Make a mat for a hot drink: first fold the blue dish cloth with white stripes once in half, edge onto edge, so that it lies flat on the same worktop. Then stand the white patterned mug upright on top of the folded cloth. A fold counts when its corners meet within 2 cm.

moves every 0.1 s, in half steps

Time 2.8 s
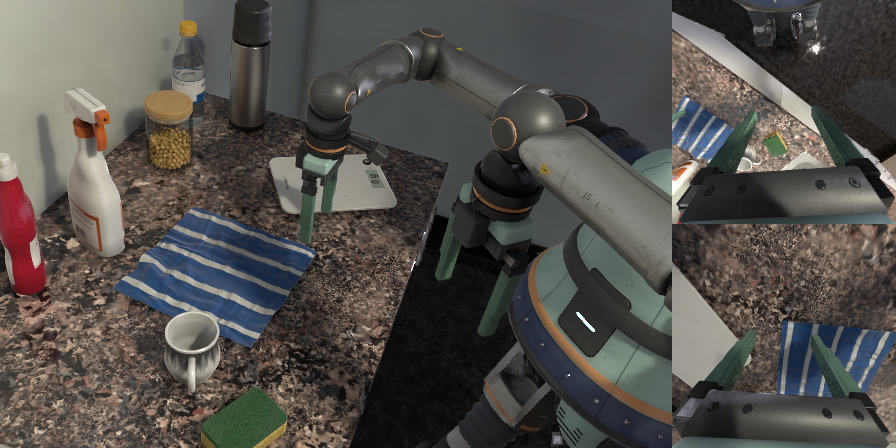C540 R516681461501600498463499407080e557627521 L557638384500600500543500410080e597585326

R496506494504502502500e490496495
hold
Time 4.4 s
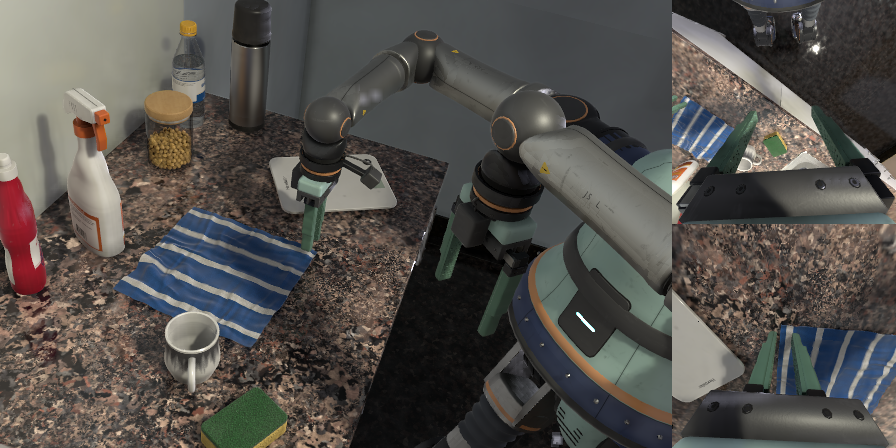C540 R515691461500600499462499407021e556628520 L557638384500600500543500410080e597585326

R500530500
R500518500
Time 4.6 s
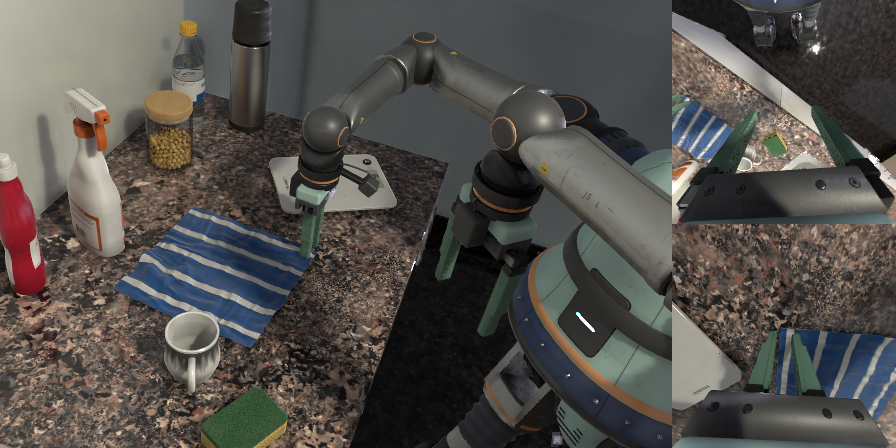C540 R515694461500600499462499407021e556629520 L557638384500600500543500410080e597585326

R500510500
R500506500
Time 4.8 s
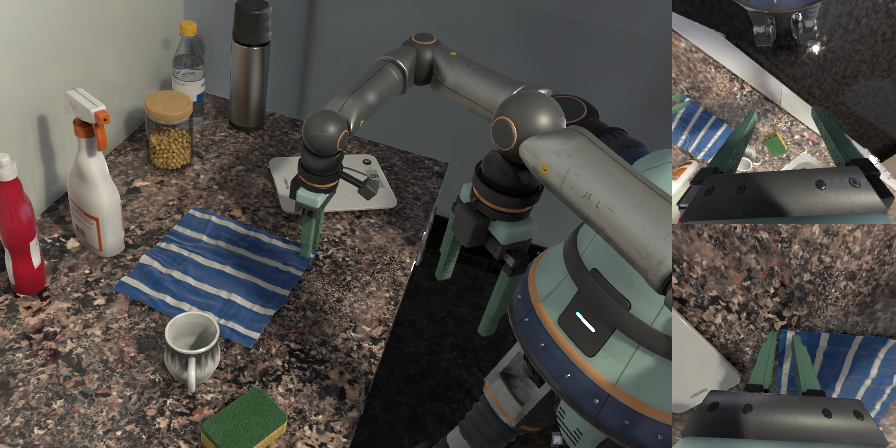C540 R515695461500600499462499407021e556629520 L557638384500600500543500410080e597585326

R500506500
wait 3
R500506500502502500493
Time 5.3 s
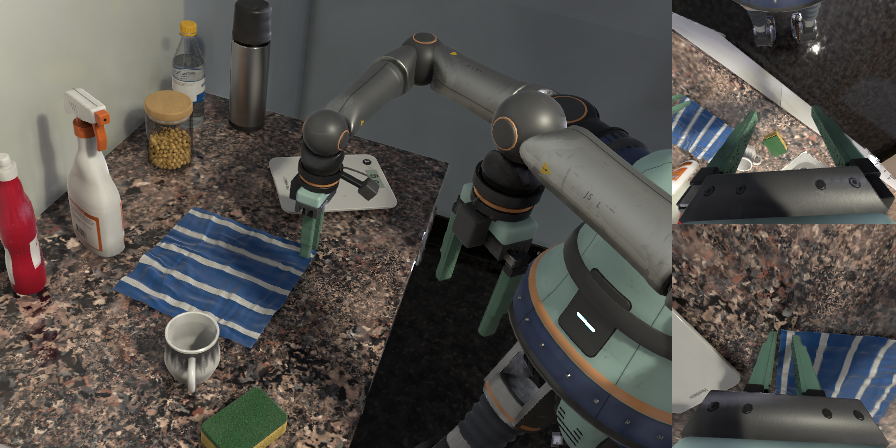C540 R515695461500600499462499407021e556629520 L557638384500600500543500410080e597585326

hold
hold
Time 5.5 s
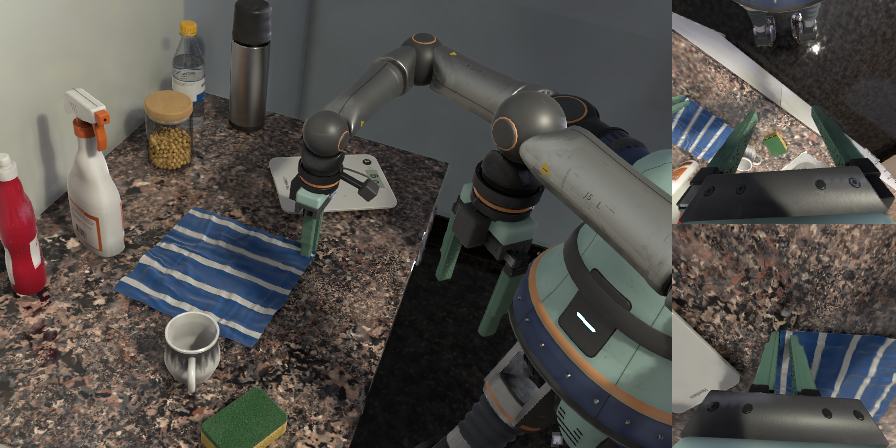C540 R515695461499600499462499408014e556629520 L557638384500600500543500410080e597585326

hold
R502504504500500498495
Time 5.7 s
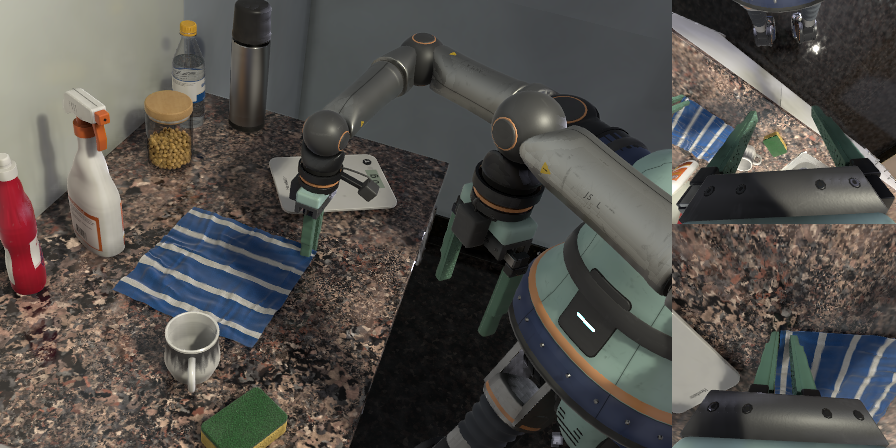C540 R515695461500600499462499408011e556629520 L557638384500600500543500410080e597585326

hold
R500506502502500500497
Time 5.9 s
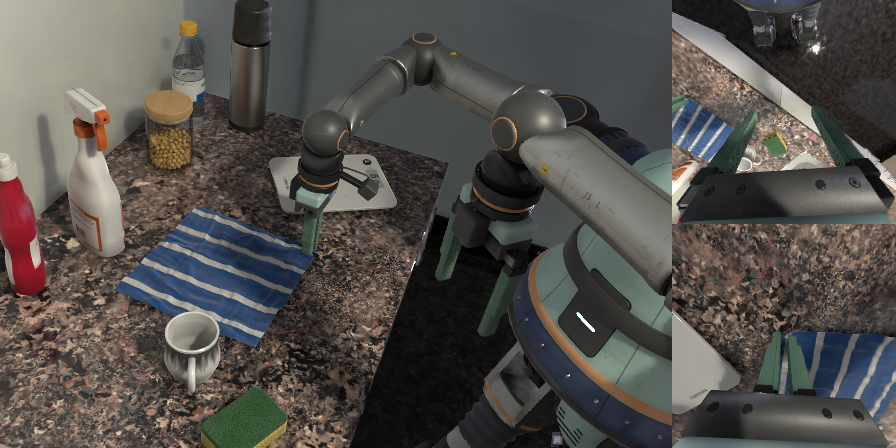C540 R515695461500600499462499408009e556629520 L557638384500600500543500410080e597585326

hold
R502506502500500500505
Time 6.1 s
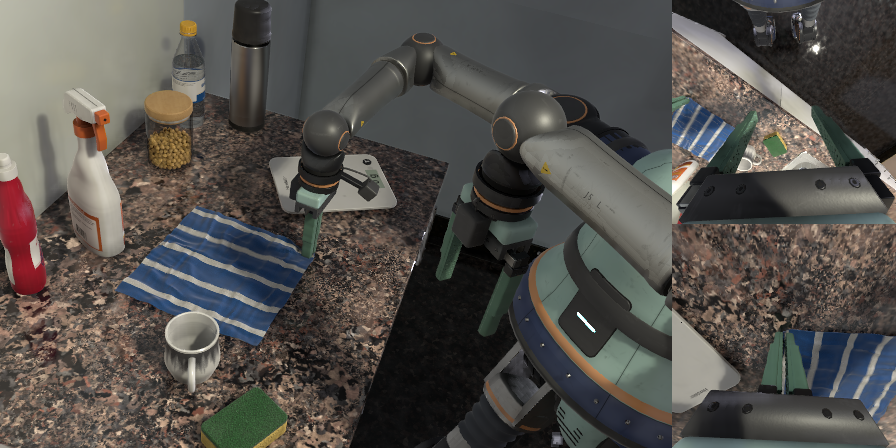C540 R515695461499600500462499408003e556629520 L557638384500600500543500410080e597585326

hold
R500506502500500498497
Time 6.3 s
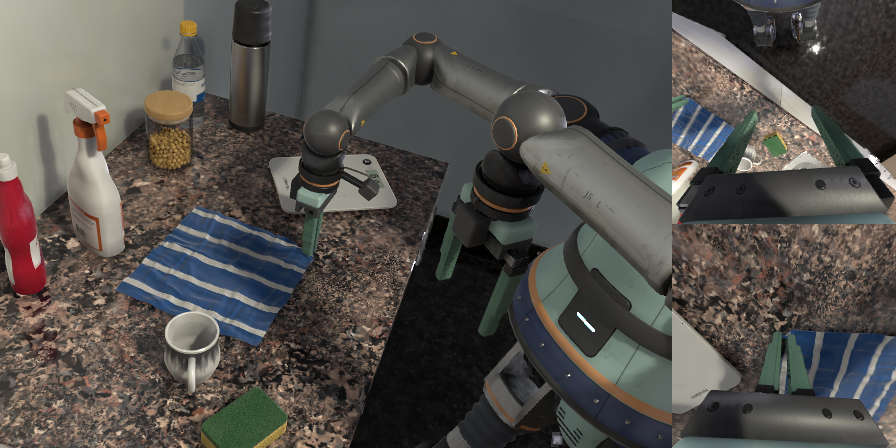C540 R515695461499600499462499408007e556629520 L557638384500600500543500410080e597585326

R500504500502500498497
hold
